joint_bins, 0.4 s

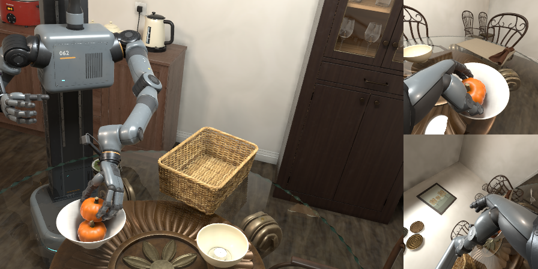R joints -20 31 18 130 -83 24 -143, 477 -239 312, 50 86 11, 85 -51 12, 96, tips 17 -13 122, 29 106 124, 6 107 125, -18 107 121. L joints 73 9 -50 39 -137 40 -105, 752 -161 95, 17 -61 -77, -96 -27 0, 73, tips 17 0 124, 27 -87 125, 6 -92 125, -16 -85 121. Torso joints 554. Camera 1630 -448 866, -71 51 -48, 52 84 12

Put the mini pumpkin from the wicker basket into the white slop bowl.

128 128 128 128 128 128 128 255 128 128 128 128 128 128 128 128 128 128 128 128 128 128 128 128 128 128 128 240 128 134 128 129 117 128 128 121 128 127 116 128 128
